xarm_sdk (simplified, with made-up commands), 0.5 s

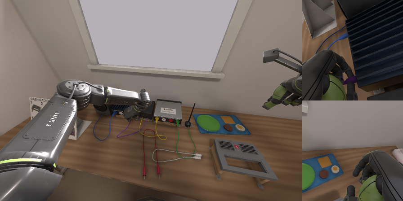R 459 -342 1035, 17 4 -98, 71 -70 10, 10, tips 17 29 107, 17 65 108, 6 43 74, -10 40 66, -22 39 59. L 538 233 755, 17 -2 -99, 17 -98 5, 0, tips 14 -37 105, 18 -57 108, 6 -46 63, -10 -43 55, -22 -42 51. Base. Head 11 38. Camera 102 16 1272, 78 15 -61, 19 -98 0
right.set_servo_cartesian([459.1, -342.2, 1035.0, 174.4, -8.3, 46.4])
right.set_gripper_position(87)
right.move_thumb(17.2, 29.3, 106.6)
right.move_index(17.5, 64.9, 107.9)
right.move_middle(6.4, 43.3, 73.7)
right.move_ring(-10.1, 40.1, 65.9)
right.move_little(-21.7, 38.9, 59.2)
left.set_servo_cartesian([538.4, 233.2, 754.6, 177.3, -9.4, 10.3])
left.set_gripper_position(0)
left.move_thumb(13.6, -36.8, 104.5)
left.move_index(18.4, -57.0, 108.3)
left.move_middle(6.4, -45.7, 62.6)
left.move_ring(-10.4, -43.3, 55.3)
left.move_little(-22.2, -42.1, 50.6)
base.move(0.0, 0.0, 0.0)
head.move(11.2, 37.9)

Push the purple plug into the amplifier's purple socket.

right.set_servo_cartesian([459.9, -342.5, 1034.5, 174.5, -8.2, 46.4])
right.move_thumb(17.2, 29.2, 106.6)
right.move_index(17.4, 64.3, 108.3)
right.move_middle(6.3, 43.4, 73.3)
right.move_ring(-10.1, 40.1, 65.8)
right.move_little(-21.2, 39.2, 59.4)
left.set_servo_cartesian([551.0, 231.4, 756.8, 177.0, -9.8, 9.9])
left.move_thumb(20.6, -57.5, 92.4)
left.move_index(23.8, -34.4, 91.4)
left.move_middle(6.5, -45.7, 62.7)
left.move_ring(-10.5, -43.4, 55.0)
left.move_little(-22.2, -42.0, 51.1)
base.move(0.2, 0.0, 0.0)
